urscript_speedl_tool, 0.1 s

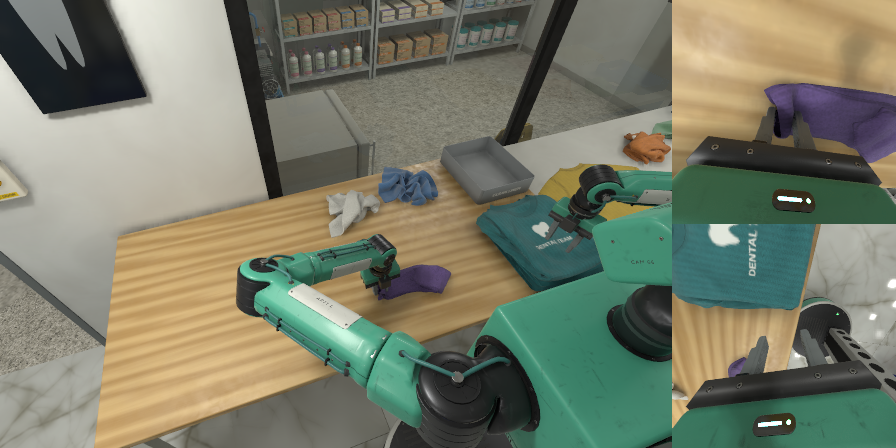R 602 769 615, 0 100 -1, 62 0 -79, 48. L 118 975 597, 8 100 3, 94 -8 32, 25. Base. Camera 990, -2 74 67, 100 2 0

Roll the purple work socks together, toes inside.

speedl(in_tool([0.000, 0.000, 0.000, 0.00, 0.00, 0.00]), a=5) # right
rq_move(143) # right
speedl(in_tool([-0.004, 0.010, 0.001, -0.03, 0.01, 0.00]), a=5) # left
rq_move(210) # left
set_base([0.000, 0.000, 0.00])
